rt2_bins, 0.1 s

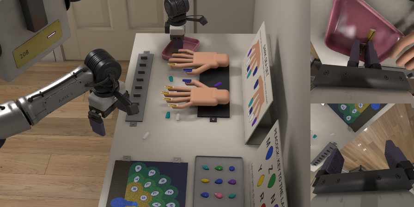R 505 -141 275, 0 0 -100, 0 -100 0, 94. L 283 503 37, 0 0 -100, 50 -86 0, 15. Base. Camera 1234 -853 1232, -46 58 -67, 81 58 -6

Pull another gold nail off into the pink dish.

0 128 128 128 128 128 128 0 128 128 125 128 128 128 188 128 128 128
